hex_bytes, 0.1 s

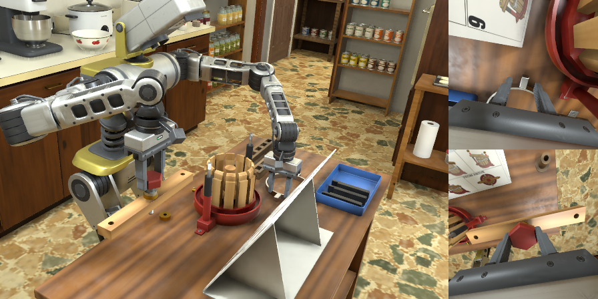R -128 485 832, 0 100 0, -50 0 -87, 48. L 227 726 1217, 1 100 0, -87 1 50, 45. Base. Camera 764, 3 44 90, 100 -7 0

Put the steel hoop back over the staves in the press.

800800800800800800A7B7FE80384B80080080097B800800800
